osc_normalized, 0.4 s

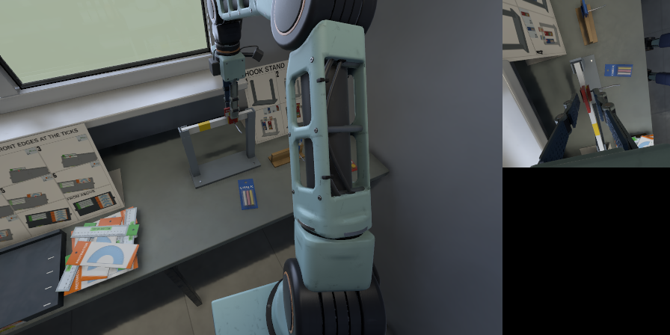R 614 11 268, 0 1 -100, -99 -16 0, 32. Base. Camera -6 115 732, 61 -17 -77, -26 -96 0

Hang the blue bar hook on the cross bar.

[0.000, 0.000, 0.056, 0.000, 0.000, 0.000, 0.54, 0.000, 0.000, 0.000]
